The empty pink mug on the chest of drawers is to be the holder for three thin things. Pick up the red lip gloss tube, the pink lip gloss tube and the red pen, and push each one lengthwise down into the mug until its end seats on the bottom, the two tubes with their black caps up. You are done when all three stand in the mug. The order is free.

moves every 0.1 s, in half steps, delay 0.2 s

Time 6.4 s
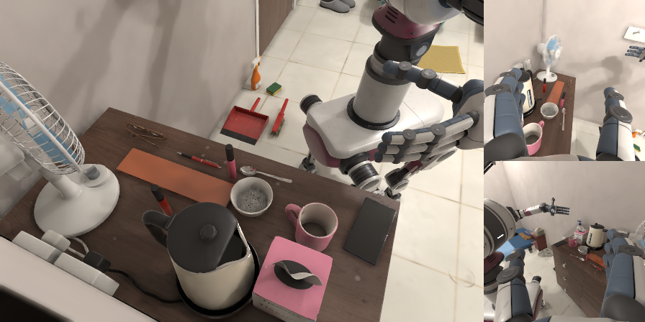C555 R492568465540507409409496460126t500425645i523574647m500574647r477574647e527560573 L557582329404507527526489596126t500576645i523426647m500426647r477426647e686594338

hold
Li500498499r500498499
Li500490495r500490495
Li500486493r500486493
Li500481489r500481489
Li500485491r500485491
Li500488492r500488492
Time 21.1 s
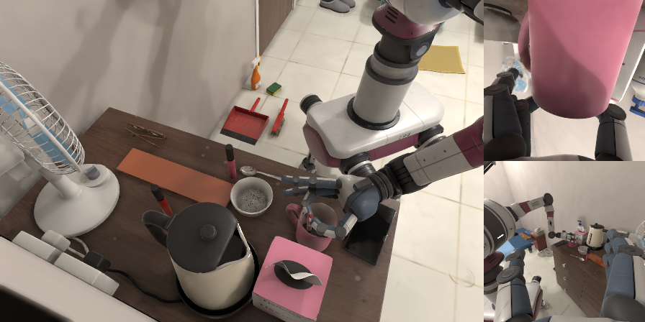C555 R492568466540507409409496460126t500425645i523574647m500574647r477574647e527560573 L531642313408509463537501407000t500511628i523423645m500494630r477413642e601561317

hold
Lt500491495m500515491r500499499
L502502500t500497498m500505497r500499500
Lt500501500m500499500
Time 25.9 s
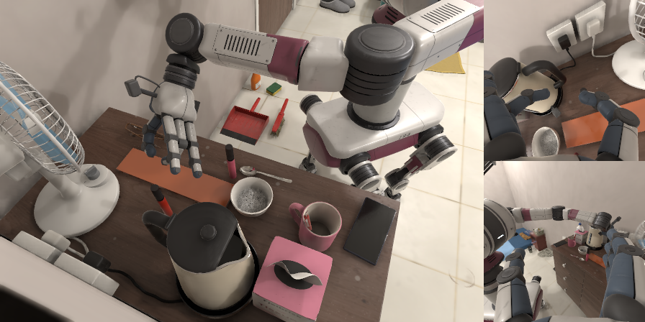C555 R492568465540507409409496460126t500425645i523574647m500574647r477574647e527560573 L459618333468562429430534562042t500531628i523398629m500471631r477399631e554580349

L486576502531482524500
L492564501522488519500
L496542501513494512500
hold
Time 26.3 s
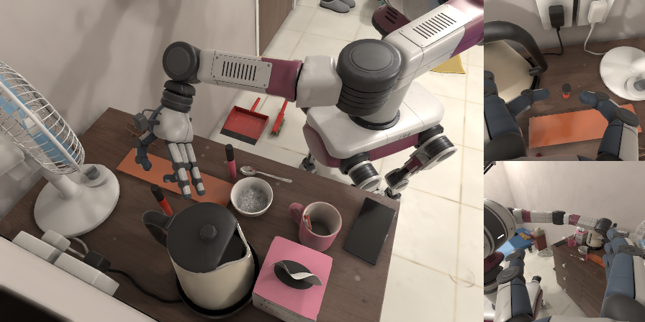C555 R492568465540507409409496460126t500425645i523574647m500574647r477574647e527560573 L455633334464571440417505556042t500531628i523398629m500471631r477399631e553588351

hold
L500500500
hold
hold
L498502500t500499501m500501500r500498498
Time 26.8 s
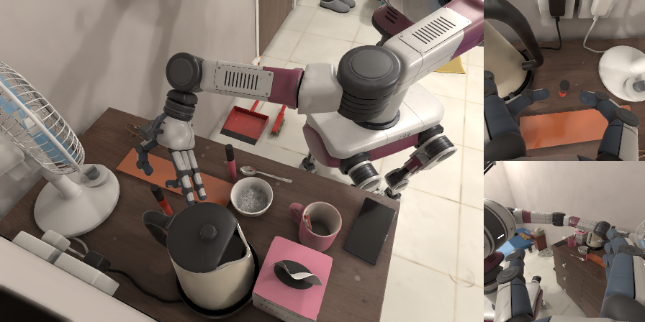C555 R492568465540507409409496460126t500425645i523574647m500574647r477574647e527560573 L454637334462572442416500555042t500531628i523398629m500471631r477399631e554591351

L495514493t500494501m500505500
L490528485
L488534480t500499500m500501500r500498498
L488530482t500497498i500502502m500505498r500499499
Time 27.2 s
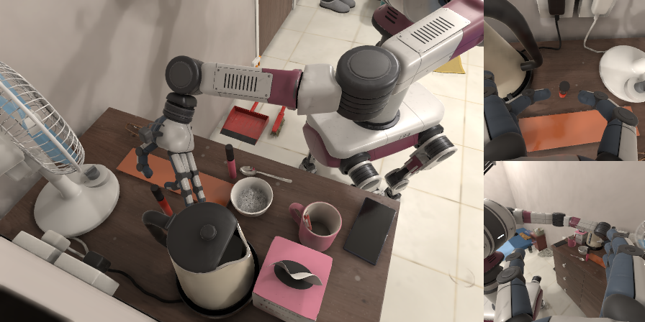C555 R492568465540507409409496460126t500425645i523574647m500574647r477574647e527560573 L454639333462572442416500555037t500528629i523398629m500474631r477399631e554591351

L493518489t500499500i500499500m500502500r500498498
Lt500499499i500501501m500505499r500498498
Lt500495498i500504503m500509497r500501501
Lt500499500i500500499m500502500r500497497
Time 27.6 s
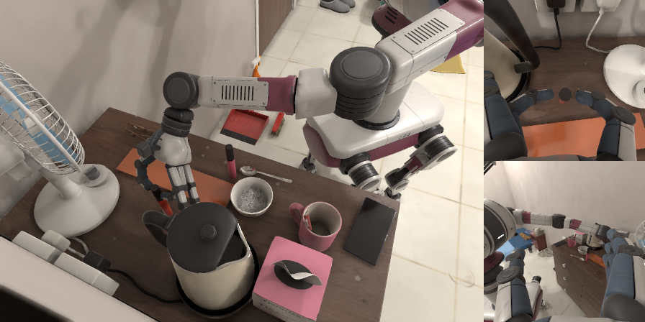C555 R492568465540507409409496460126t500425645i523574647m500574647r477574647e527560573 L452644330462572442416500555030t500525629i523397629m500477630r477400632e552594354

Li500496496m500496502
Lt500497501i500494495m500502502
Lt500496501
Lt500495500
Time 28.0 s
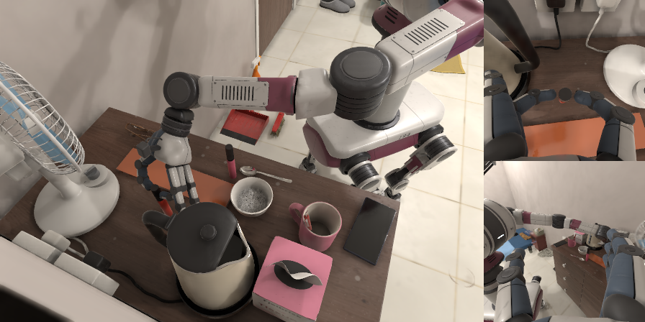C555 R492568465540507409409496460126t500425645i523574647m500574647r477574647e527560573 L452644330462572442416500555027t500524629i523402633m500479630r477401632e552594354

Lt500495500m500505500
Lt500496500m500505500
Lt500497500m500505500
Lt500500499m500502499
